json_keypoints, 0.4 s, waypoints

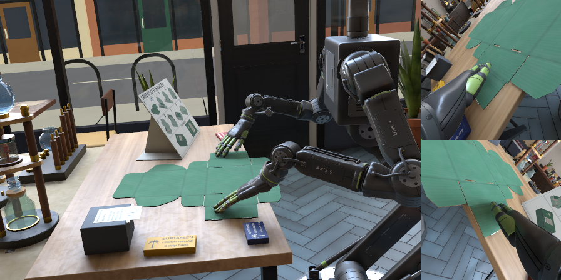R 410 -252 769, -1 -2 -100, 73 68 -2, 32, tips 56 104 74, 27 143 97, 3 157 97, -18 146 96, -40 123 85. L 348 287 769, -1 0 -100, -96 27 1, 31, tips 55 -104 74, 27 -143 97, 4 -156 99, -17 -145 98, -40 -123 85. Base. Camera 302 1349 1329, 14 -95 -29, -99 -12 -7
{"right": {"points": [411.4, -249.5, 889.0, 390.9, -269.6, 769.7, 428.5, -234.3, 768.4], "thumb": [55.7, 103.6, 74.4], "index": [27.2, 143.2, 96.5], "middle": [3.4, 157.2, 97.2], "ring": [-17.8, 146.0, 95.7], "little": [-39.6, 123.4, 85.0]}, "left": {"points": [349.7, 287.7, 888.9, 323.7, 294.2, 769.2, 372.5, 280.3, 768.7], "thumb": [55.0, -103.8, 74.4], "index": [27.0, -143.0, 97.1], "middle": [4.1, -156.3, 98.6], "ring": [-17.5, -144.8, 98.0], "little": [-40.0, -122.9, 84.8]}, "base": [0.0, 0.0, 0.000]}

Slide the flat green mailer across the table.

{"right": {"points": [382.1, -259.8, 886.5, 365.9, -276.9, 767.5, 389.8, -250.6, 765.8], "thumb": [55.3, 103.7, 74.4], "index": [26.8, 143.9, 96.4], "middle": [6.4, 146.7, 107.7], "ring": [-17.8, 145.6, 96.6], "little": [-39.8, 124.3, 83.7]}, "left": {"points": [278.9, 269.8, 885.2, 255.4, 273.1, 766.3, 290.4, 265.8, 764.5], "thumb": [55.0, -103.8, 74.5], "index": [27.0, -143.4, 97.3], "middle": [6.1, -145.2, 109.7], "ring": [-18.5, -144.8, 97.0], "little": [-39.5, -122.3, 84.7]}, "base": [0.2, 0.0, 0.000]}
